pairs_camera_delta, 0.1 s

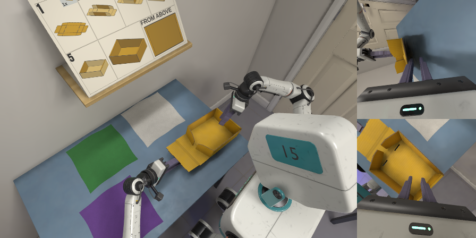R 213 4 1039, -33 60 73, 24 -70 68, 30. L 1 190 977, 64 -21 74, -39 74 55, 21. Base. Camera 969, 2 -54 -84

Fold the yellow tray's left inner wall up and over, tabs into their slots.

R: position x=-6 y=+6 z=+0 rotation rx=+0.5 ry=-6.2 rz=-3.8 | L: position x=+0 y=+0 z=+0 | base forward=+0 left=+0 turn_left=+0.0
